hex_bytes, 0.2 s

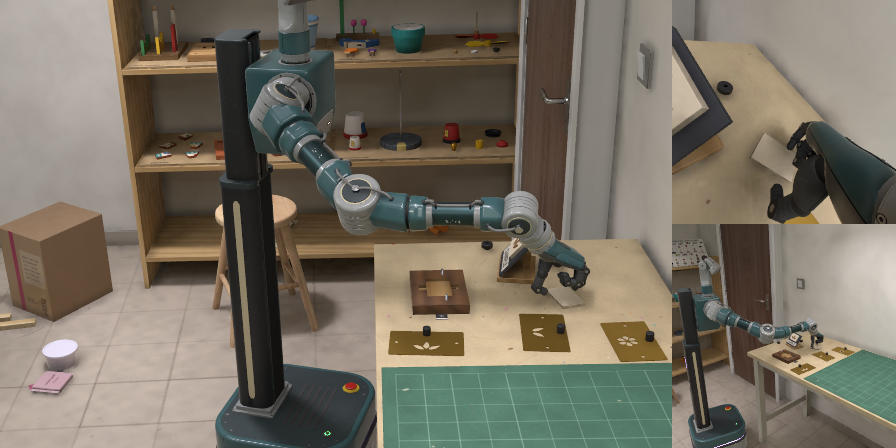R 427 938 1760, -1 100 1, 97 0 24, 35, tips 16 12 111, 15 81 111, 6 44 74, -10 40 66, -21 39 60. Base. Camera 960, -1 40 92, 100 4 0

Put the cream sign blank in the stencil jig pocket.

813837822800800800A1C800800800800800800800800800800800800800800800800800800
